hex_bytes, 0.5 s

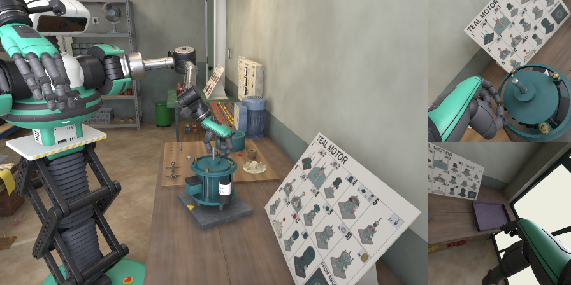R -313 115 550, 0 100 0, 80 0 -60, 96, tips 15 -12 123, 21 106 124, 4 106 125, -13 107 122, -28 104 102. L 18 383 891, 0 100 -1, -98 0 21, 0, tips 18 -36 106, 19 -56 108, 6 -43 66, -10 -40 59, -21 -40 53. Base. Camera 539, 0 35 94, 100 0 0

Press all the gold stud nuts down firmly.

8008008008008008000008008008008008008008008008008008008008008008008077F28018087FDADBFFA8008008008008008008007F07E68008008007FA7F47F0800800800
